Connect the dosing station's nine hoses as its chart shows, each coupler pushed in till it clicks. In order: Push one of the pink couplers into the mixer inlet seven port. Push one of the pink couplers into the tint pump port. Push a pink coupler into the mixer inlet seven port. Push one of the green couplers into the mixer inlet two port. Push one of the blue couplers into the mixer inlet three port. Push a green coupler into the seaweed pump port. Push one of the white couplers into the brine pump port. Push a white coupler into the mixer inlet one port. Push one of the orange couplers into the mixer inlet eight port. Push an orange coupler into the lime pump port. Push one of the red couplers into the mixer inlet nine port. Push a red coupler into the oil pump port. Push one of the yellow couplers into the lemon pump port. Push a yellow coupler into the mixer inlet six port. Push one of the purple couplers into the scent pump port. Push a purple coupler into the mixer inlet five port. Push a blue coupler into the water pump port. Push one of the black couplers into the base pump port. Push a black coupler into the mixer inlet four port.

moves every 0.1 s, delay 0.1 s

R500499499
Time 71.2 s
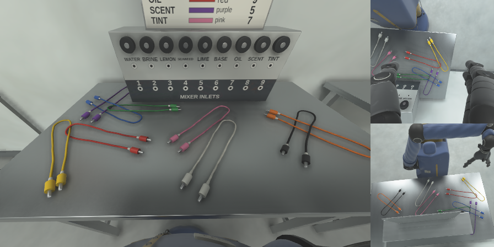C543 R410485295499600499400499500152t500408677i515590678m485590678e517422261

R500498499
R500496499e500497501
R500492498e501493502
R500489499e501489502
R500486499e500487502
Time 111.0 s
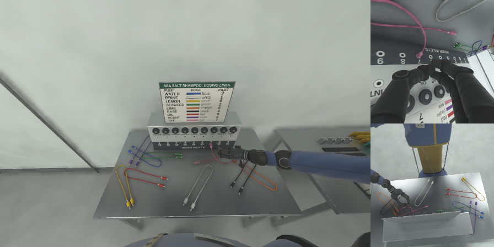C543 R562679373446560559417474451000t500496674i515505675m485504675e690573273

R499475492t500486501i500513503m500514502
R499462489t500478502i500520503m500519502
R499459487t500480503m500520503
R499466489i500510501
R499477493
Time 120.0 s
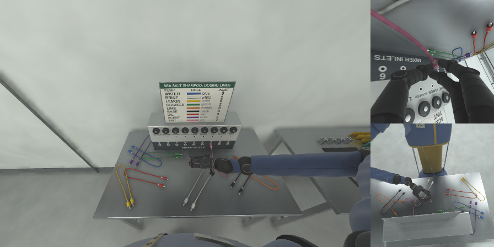C543 R516689364444561556419473449000t500492674i515521679m485501675e669601303

R504488503501519499500
R506487503501519499500
R509486503501519500500
R513486503501519500500
R516486504500519500500
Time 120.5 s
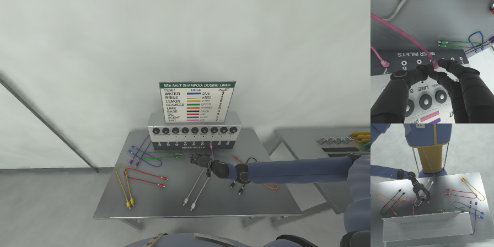C543 R521683366464562570407474476000t500493674i515521679m485501675e667608302

R521485505500518499500e494515496
R527485506501518499500e494515496
R533486506501516499500e497512494
R537487507501515499500e500507494
R540488508501513499500e507498491
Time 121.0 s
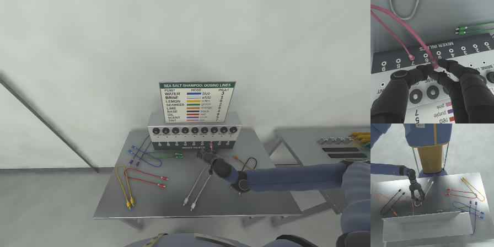C543 R537676369488562577404474506000t500493674i515521679m485501675e665615300

R540489509501511499500e517485485
R538491509501508499500e526473478
R534492507501505499500t500517491i500480493m500490495e530467472
R532494504501503499500t500512494i500485495m500494498e531464468
R533496501t500514493i500483494m500493497e530462467
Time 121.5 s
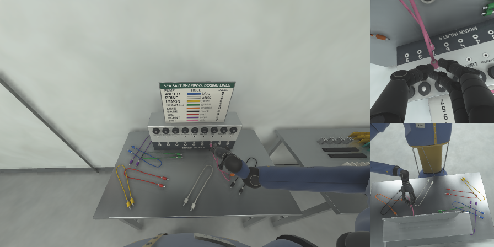C543 R558672374500562579406474521000t500495674i515514676m485503675e674606291

R535498501500500500500t500515492i500492497m500487494e528461466
R536499502t500518490i500490496m500485493e525462467
R524499500t500519489i500489495m500483492
R508499498t500519489
R499500499
